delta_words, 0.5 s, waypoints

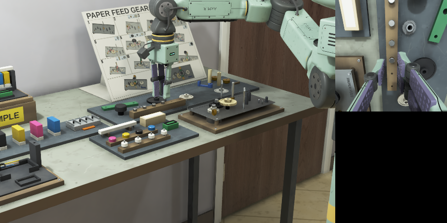R -10 502 1567, 1 100 -1, -63 1 78, 22. Base. Camera 570, 0 34 94, 100 -1 0

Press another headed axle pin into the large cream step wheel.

R down 8 away 1 tipaway 0 B499500500
